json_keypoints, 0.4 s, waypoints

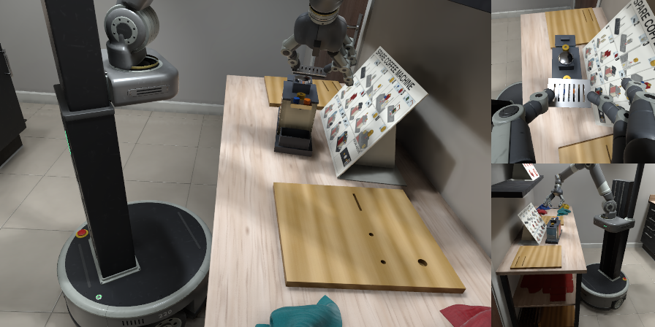R 417 -353 1074, 43 44 -78, 73 -69 1, 60, tips 0 -47 175, 30 95 176, 0 37 178, -30 95 177. Base. Camera -188 -994 1329, 46 69 -55, 86 -51 8
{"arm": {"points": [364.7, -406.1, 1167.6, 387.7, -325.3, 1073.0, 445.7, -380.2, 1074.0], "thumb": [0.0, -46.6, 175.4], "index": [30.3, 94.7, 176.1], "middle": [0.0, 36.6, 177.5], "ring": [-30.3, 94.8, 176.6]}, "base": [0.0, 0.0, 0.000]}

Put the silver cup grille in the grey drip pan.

{"arm": {"points": [311.1, -479.0, 1158.7, 333.9, -401.6, 1064.1, 384.3, -442.7, 1065.0], "thumb": [0.0, -33.6, 173.5], "index": [30.3, 95.2, 176.2], "middle": [0.0, 16.7, 172.3], "ring": [-30.3, 94.7, 176.6]}}
